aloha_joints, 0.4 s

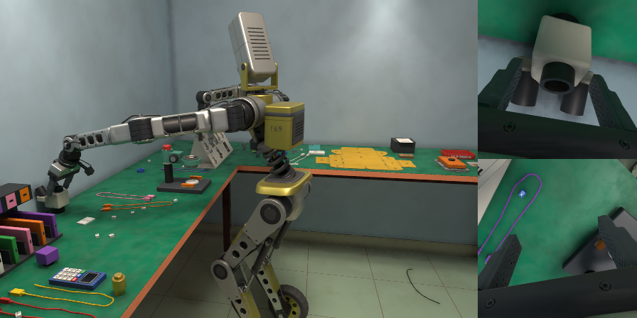R joints 102 42 -99 113 98 -86 5, 396 -143 180, 0 0 -100, -91 41 0, 86. L joints 84 47 -100 42 94 -48 8, 645 497 95, 49 10 -87, -21 98 0, 74. Torso joints 357. Base. Camera -544 1287 540, 45 -85 -26, -89 -46 -1
[1.465, 0.823, -1.739, 0.728, 1.642, -0.834, 0.138, 0.67, 1.782, 0.734, -1.729, 1.975, 1.708, -1.493, 0.079, 0.78, 0.357, 0.000, 0.000, 0.000]

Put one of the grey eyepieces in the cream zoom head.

[1.378, 0.783, -1.709, 0.655, 1.660, -0.772, 0.098, 0.67, 1.782, 0.734, -1.729, 1.975, 1.708, -1.492, 0.079, 0.78, 0.357, 0.000, 0.000, 0.000]
